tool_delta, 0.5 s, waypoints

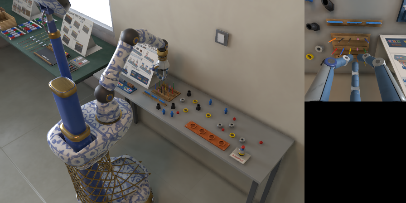R 20 1188 1610, -1 100 0, -28 0 96, 12, tips 0 -14 147, 12 7 147, -12 7 146. Base. Camera 2099, -3 66 75, 100 4 0

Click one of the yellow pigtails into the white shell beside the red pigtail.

R482488517500499502501i500500500m500500500
